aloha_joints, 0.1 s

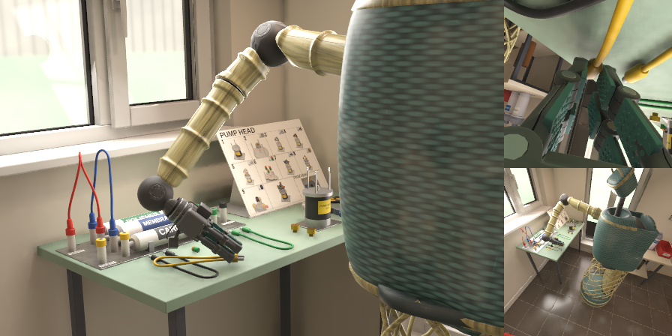R joints 103 22 38 96 125 88 -159, 584 -212 822, -66 -40 -64, 52 -86 -1, 13. Torso joints 691. Base. Camera -200 1024 1316, 49 -85 -19, -87 -50 -2
[1.794, 0.387, 0.657, 1.672, 2.189, 1.544, -2.782, 0.12, 0.691, 0.000, 0.000, 0.000]

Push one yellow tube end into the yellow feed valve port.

[1.842, 0.397, 0.659, 1.701, 2.211, 1.566, -2.783, 0.00, 0.690, 0.000, 0.000, 0.000]
